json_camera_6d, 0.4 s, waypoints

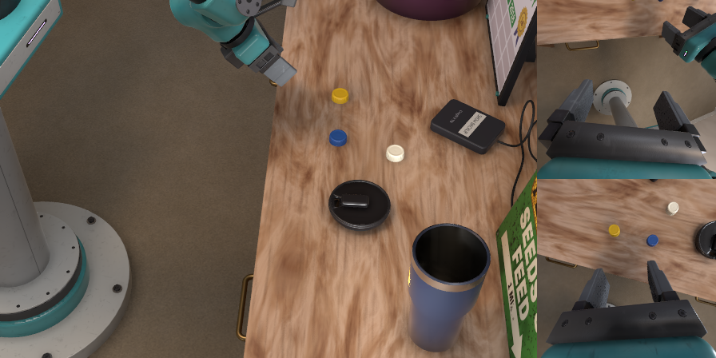R 15 -196 1445, 62 43 65, 31 63 -71, 60. L -78 -441 1494, 20 88 42, -36 47 -81, 94. Camera 1837, -2 -67 -74
{"right": {"position": [0.015, -0.196, 1.445], "rotation": [0.718, -0.646, -0.259, 0.309, 0.629, -0.713], "gripper": 0.060}, "left": {"position": [-0.078, -0.441, 1.494], "rotation": [0.911, -0.011, -0.413, -0.360, 0.471, -0.806], "gripper": 0.094}}

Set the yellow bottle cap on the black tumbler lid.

{"right": {"position": [0.114, -0.196, 1.525], "rotation": [0.710, -0.616, -0.342, 0.299, 0.703, -0.646], "gripper": 0.060}, "left": {"position": [-0.078, -0.441, 1.494], "rotation": [0.911, -0.010, -0.413, -0.360, 0.470, -0.806], "gripper": 0.094}}
